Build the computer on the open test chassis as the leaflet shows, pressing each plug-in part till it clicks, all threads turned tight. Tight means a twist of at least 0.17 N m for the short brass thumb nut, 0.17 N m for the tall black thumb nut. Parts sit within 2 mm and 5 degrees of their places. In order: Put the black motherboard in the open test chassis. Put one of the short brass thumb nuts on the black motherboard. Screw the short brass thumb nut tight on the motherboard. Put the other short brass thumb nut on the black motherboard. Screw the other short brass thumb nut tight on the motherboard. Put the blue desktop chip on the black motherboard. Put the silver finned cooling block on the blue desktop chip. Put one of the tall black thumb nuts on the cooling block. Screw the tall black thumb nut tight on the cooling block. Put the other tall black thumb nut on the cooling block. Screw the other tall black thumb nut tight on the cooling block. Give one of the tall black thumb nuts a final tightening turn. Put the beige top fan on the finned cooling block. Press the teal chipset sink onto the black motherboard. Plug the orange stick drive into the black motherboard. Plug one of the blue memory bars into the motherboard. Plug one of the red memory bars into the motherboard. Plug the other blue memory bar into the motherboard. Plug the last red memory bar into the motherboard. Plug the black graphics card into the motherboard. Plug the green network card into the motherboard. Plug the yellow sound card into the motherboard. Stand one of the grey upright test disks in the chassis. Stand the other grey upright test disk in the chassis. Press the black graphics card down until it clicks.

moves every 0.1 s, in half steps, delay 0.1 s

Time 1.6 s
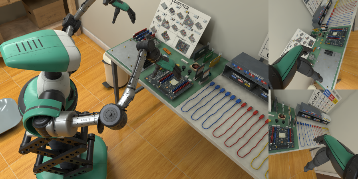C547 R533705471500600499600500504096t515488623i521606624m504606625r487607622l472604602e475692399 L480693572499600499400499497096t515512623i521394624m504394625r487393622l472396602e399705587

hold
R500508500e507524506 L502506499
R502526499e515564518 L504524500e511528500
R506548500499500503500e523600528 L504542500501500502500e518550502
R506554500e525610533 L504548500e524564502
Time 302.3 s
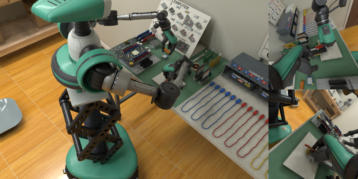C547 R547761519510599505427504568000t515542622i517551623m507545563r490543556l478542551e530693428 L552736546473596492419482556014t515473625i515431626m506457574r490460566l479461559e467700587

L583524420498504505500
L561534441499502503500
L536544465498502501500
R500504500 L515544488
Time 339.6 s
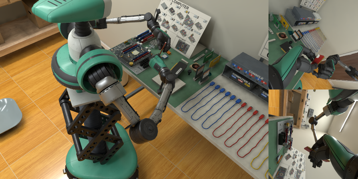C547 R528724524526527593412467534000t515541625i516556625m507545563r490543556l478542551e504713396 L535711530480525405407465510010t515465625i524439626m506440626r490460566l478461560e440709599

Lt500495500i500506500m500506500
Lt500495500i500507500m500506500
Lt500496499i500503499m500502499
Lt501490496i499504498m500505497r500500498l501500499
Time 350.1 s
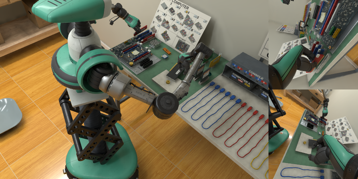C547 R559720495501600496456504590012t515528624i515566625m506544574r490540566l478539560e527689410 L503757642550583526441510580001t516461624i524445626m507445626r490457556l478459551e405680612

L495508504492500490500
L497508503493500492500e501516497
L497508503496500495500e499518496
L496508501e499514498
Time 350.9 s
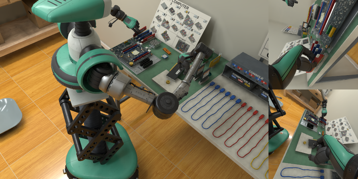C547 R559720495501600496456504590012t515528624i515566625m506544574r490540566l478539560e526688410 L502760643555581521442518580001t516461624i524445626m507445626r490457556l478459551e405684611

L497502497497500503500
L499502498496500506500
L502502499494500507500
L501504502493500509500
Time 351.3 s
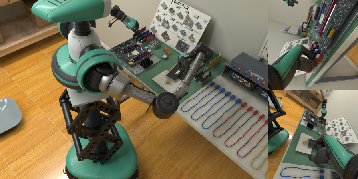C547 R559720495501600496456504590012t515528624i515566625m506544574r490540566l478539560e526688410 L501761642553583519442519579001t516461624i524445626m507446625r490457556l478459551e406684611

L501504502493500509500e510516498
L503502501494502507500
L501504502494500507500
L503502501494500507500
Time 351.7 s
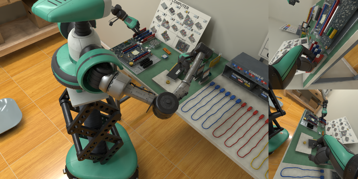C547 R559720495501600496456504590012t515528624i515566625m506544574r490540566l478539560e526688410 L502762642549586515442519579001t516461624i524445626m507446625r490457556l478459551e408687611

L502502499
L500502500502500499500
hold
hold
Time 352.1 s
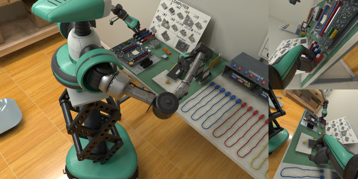C547 R559720495501600496456504590012t515528624i515566625m506544574r490540566l478539560e526688410 L502762642547587514441519578001t515461624i524445626m507446625r490457556l478459551e409688611

L500502500
hold
hold
R500492500t500494500i500506500 Lt501491497i499504498m499504498
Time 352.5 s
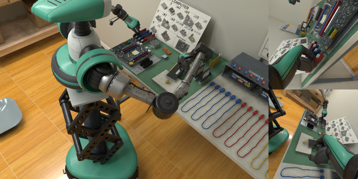C547 R559720495501600496456504590012t515528624i515566625m506544574r490540566l478539560e526688410 L502762642547587514441519578001t515461624i524445626m507446625r490457556l478459551e409688611

R498482501 L499500503t500499500i500501500m500501500
R496476506504498494500 L497498503t500501500i500499500m500499500
R490480514510494486500 L497496503t500502500i500498500m500498500
R479516525518486474500 L499492503t500502500i500498500
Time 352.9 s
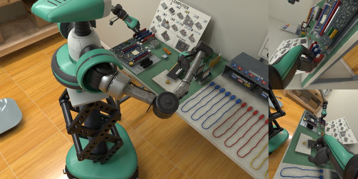C547 R559717496503600498455504589020t515522624i515571625m506544574r490540566l478539560e526688409 L502762643547587514441519578004t516463625i524444626m507444626r490457556l478459551e409687611

R470556535525480465500 L501486502t500502500i500497500m500497500
R464586541533476458500 L500480500t500504500i500495500m500496500r500501504l500500502
R464594546538474454500 L499480498t500503500i500497500r500501503l500501503
R462596546540474453500 L500480500r500502507l501502506
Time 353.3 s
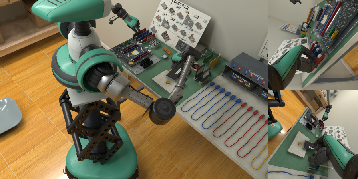C547 R553731506531592523441500581021t515522624i515572625m506544574r490540566l478539560e520696402 L501759643547587514441519578012t515467625i524439626m507440625r490458558l478459552e408686611

R462596546543474454500 L500476500r500501504l500501504
R465592543540474459500 L492462501498498501500
R471586537535478468500e467546491 L479450501498494505500r500500502l500500502
R481574522524486478500 L452448503494486513500
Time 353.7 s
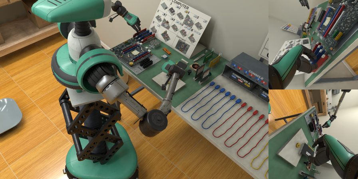C547 R546749516547571552428497569021t515522624i515572625m506544574r490540566l478539560e512706398 L499752643545588514439519577013t515467625i524439626m507439626r490459563l478460557e404681611

R491562510513494489500 L424450503491478521500r500500502
R496544501 L403450504488472524500r500500502l501500501
R497528499 L395450505486470525500l501500501
R500512500 L393452506482470526500
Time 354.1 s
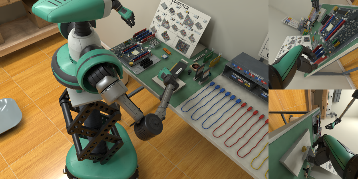C547 R545758517549565558426497567021t515522624i515572625m506544574r490540566l478539560e509711399 L484743644531594515426514565013t515467625i524439626m507439626r490459565l479460558e391665608

R500504500 L395452505480470527500r500500501l500500501e451436467
L400452506481470524500e453452466
L407456507482472522500e456470468
L419464507484478519500e467480474
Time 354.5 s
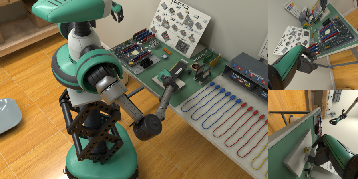C547 R545759517549565558426497567021t515522624i515572625m506544574r490540566l478539560e509711399 L459732645510599506410506544013t515467625i524439626m507439626r490459566l479461559e381654601

L436472505487482516500e475488479
L456480504492488512500e482494486
L475490501494492507500e488500492
L490494502
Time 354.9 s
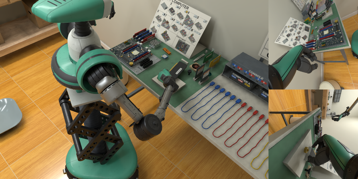C547 R545759517549565557426497567021t515522624i515572625m506544574r490540566l478539560e509711399 L449728645501600500407501536013t515467625i524439626m507439626r490459566l479461559e377653597

hold
L500500500
hold
R500500500
R500504500500498500500
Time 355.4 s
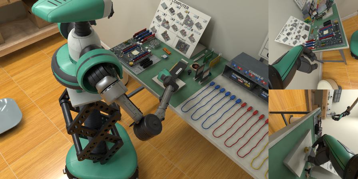C547 R545759517549565557426497567021t515522624i515572625m506544574r490540566l478539560e509711399 L448728646501600499406501535013t515467625i524439626m507439626r490459566l479461559e377653597

R500508500
R498510501
R498510501
R497510499502498499500
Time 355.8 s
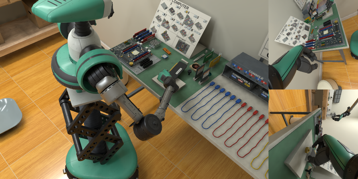C547 R545761518549565558425497566021t515522624i515572625m506544574r490540566l478539560e509712400 L449728646501600499406501535013t515467625i524439626m507439626r490459566l479461559e377653597

R499512498
R499512498
R500510500
R500508500
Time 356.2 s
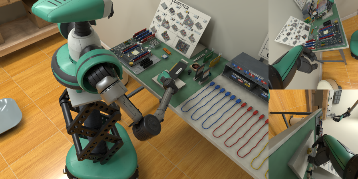C547 R545763517548565559425497566021t515522624i515572625m506544574r490540566l478539560e508713400 L449728646501600499406501535013t515467625i524439626m507439626r490459566l479461559e377653597

R500508500
hold
R500504500
R500504500
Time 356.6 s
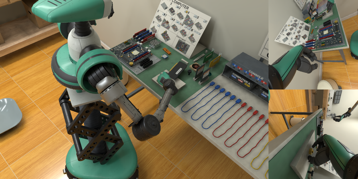C547 R545764517548565559425497566021t515522624i515572625m506544574r490540566l478539560e508713400 L449728646501600499406501535013t515467625i524439626m507439626r490459566l479461559e377653597

R500506500
R500498500
Rt501500501
hold
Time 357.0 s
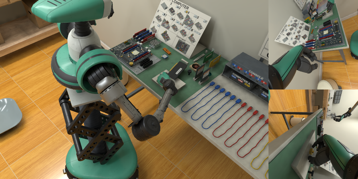C547 R545764517549565559425497566021t515522624i515572625m506544574r490540566l478539560e508713400 L448728646501600499406501535013t515467625i524439626m507439626r490459566l479461559e377653597

hold
R500500500
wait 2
R500502500
Rt501502500
R500502500t501507499i500495499m500500499r500500499l500500499
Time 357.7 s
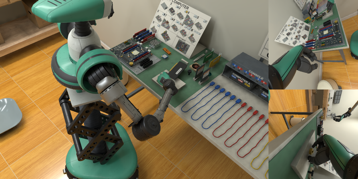C547 R545764517549565559425497566021t514522625i515572625m506544574r490540566l478539560e508714400 L448728646501600499406501535013t515467625i524439626m507439626r490459566l479461559e377653597

Rt501510498i500492499m500500497r500500497l501500497
Rt502511497i501491498
Rt502509498i501492499m500500497r500500497l501501497
Rt501505499i500496499m500500497r500500497l501501497
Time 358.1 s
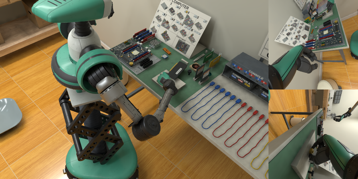C547 R545765517549565559425497566009t515530623i516565624m506544571r490540563l479539557e508714401 L449728646501600499406501535013t515467625i524439626m507439626r490459566l479461559e377653597

Rt501501500i500499500m500500497
Rt501501500i500501500m500500497r500500497l500500498
Rt501502500i500499500m500500497r499501498l499501499
hold
Rm500500499r500501500
Rm500500501
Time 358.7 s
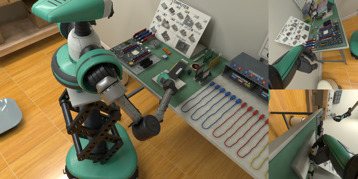C547 R545765517548565559425497566010t514530624i516565625m506544567r490541560l479540555e508714401 L448728646501600499406501535013t515467625i524439626m507439626r490459566l479461559e377653597

Rr500500501
Rl501499501
hold
hold
Ri500498500
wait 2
Ri500497499
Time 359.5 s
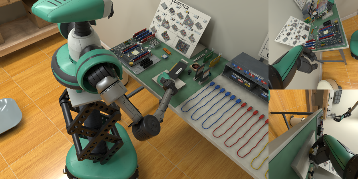C547 R545765517548565559425497566010t514530624i515565625m506544567r490541560l479540555e508714401 L448728646501600499406501535013t515467625i524439626m507439626r490459566l479461559e377653597

hold
Rt501503500
hold
hold
hold
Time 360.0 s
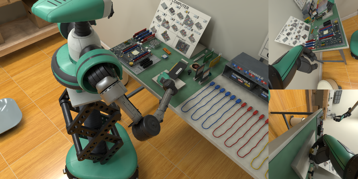C547 R545765517549565559425497566009t514531624i515565625m507544567r490541560l479540555e508714401 L448728646501600499406501535013t515467625i524439626m507439626r490459566l479461559e377653597

hold
hold
Rt501503499i501496499
Ri501497500l500501499
Ri500497500
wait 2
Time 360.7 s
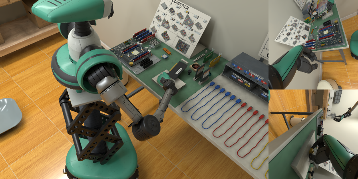C547 R545765517548565559425497566009t514531624i515565625m507544567r490541560l478541554e508714401 L448728646501600499406501535013t515467625i524439626m507439626r490459566l479461559e377653597

hold
R500496500
R500492500
R501484502498502501500
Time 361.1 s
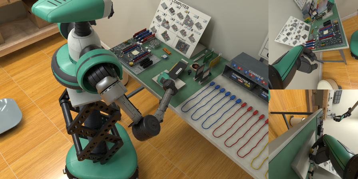C547 R545764517548565559425497566009t515531624i515565625m507544567r490541560l478541554e508713400 L449728646501600499406501535013t515467625i524439626m507439626r490459566l479461559e377653597

R501480502499504503500
R501484502496508506500
R498492501492514512500
R497494503487522518500
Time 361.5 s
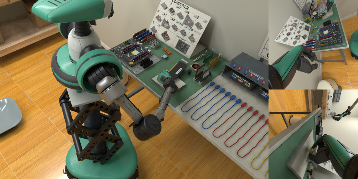C547 R545761517549569554429496570009t515531624i515565625m507544567r490541560l478541554e509711400 L448728646501600499406501535013t515467625i524439626m507439626r490459566l479461559e377653597

R498494505487528522500t499503500i501496499l500499501
R498494505484532525500
R500494504484534525500
R500494504484534525500t500504499i500496499
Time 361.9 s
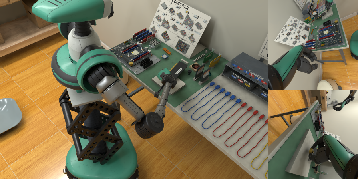C547 R544761518546580538444494582009t514530624i516565625m507544567r490541560l478540555e512711403 L449728646501600499406501535013t515467625i524439626m507439626r490459566l479461559e377653597

R498494505485532527500
R498494505485532527500
R500496504485534527500
R501496504487534528500
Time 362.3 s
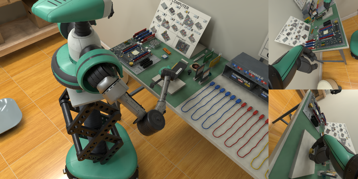C547 R544761518535592516468496595009t514531624i515565625m507544567r490541560l478540555e514712408 L449728646501600499406501535013t515467625i524439626m507439626r490459566l479461559e377653597

R501496502492532531500
R500498500497532531500
R500498500499532530500
R500498500499532530500
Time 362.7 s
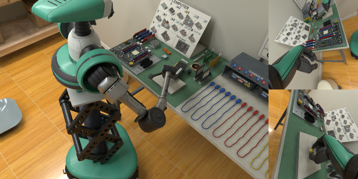C547 R543760518519598507489496599009t514531624i515565625m507544567r490541560l478540555e514714411 L449728646501600499406501535013t515467625i524439626m507439626r490459566l479461559e377653597

R502498499499532530500
R502500499501532530500
R502500499501534530500
R501500497501534530500
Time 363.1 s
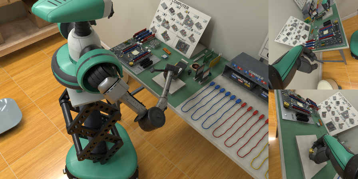C547 R543760518495600504516497599009t514531624i515565625m507544567r490541560l478540555e514715413 L449728646501600499406501535013t515467625i524439626m507439626r490459566l479461559e377653597

R501500497502532529500
R501500497508532527500
R500502496512532527500
R502502493514532527500
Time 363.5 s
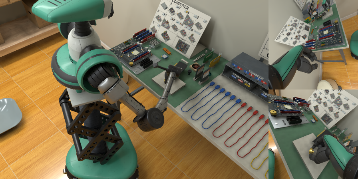C547 R542760518479597510536498593009t514531624i515565625m507544567r490541560l478540555e512717412 L449728646501600499406501535013t515467625i524439626m507439626r490459566l479461559e377653597

R501504491514532527500
R498504494516532526500
R498504494517532523500
R498504494515532524500
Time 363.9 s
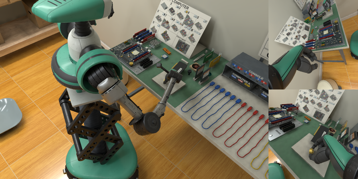C547 R542761517464589529560498580009t514531624i515565625m507544567r490541560l478540555e507720407 L449728646501600499406501535013t515467625i524439626m507439626r490459566l479461559e377653597

R500504494515532524500
R498504494515528522500
R498504494511522517500
R499502496509516512500
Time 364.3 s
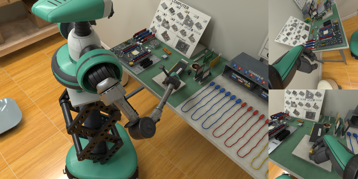C547 R541761517459580544573501568009t514531624i515565625m507544567r490541560l478540555e502721404 L449728646501600499406501535013t515467625i524439626m507439626r490459566l479461559e377653597

R499502498505510509500
hold
hold
hold
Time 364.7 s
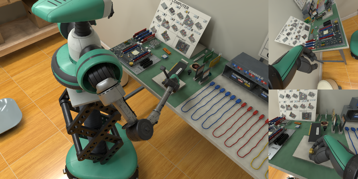C547 R541761516458576549577502563009t514531624i515565625m507544567r490541560l478540555e501722403 L449728646501600499406501535013t515467625i524439626m507439626r490459566l479461559e377653597

R500502500
R500506500
R500506500
R498506501
hold
